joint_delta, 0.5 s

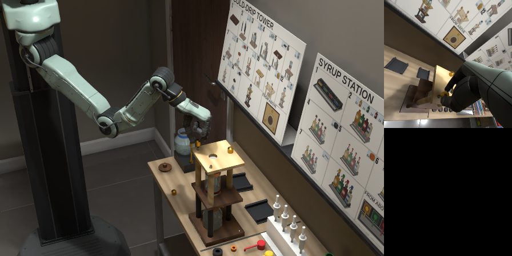R joints -38 51 91 10 -105 -26, 606 459 386, 16 -7 -98, 40 92 0, 6, tips 20 38 149, 21 72 150, 8 54 76, -13 52 68. Torso joints 656. Base. Camera 2197 -162 1520, -79 30 -54, 36 93 -1

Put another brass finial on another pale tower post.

R498482500498518498494t501510497i501490497m500500500r500500500 B500500500
